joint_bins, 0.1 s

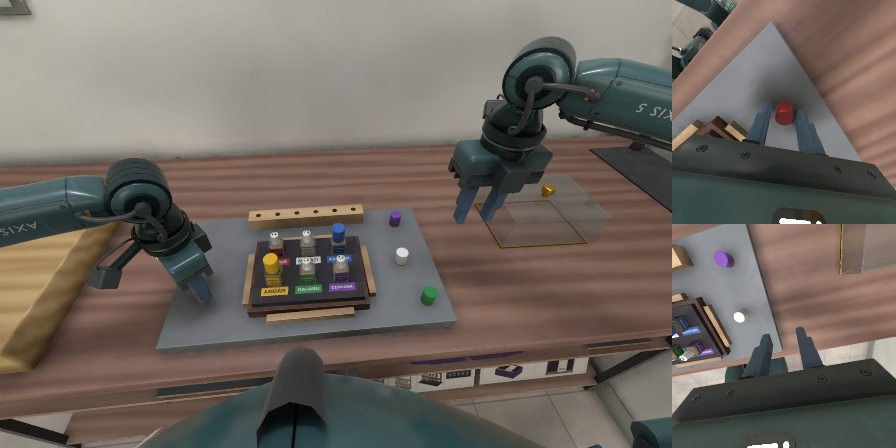R joints 96 59 -90 111 -85 94 -128, 425 -261 157, 0 0 -100, 0 -100 0, 34. L joints 83 51 -95 115 -98 83 14, 406 196 49, 0 0 -100, 78 63 1, 34. Torso joints 348. Base. Camera 110 -8 478, 70 -7 -71, -10 -99 0

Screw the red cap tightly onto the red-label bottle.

128 128 128 128 128 128 128 79 128 128 128 128 128 128 128 0 128 128 128 128
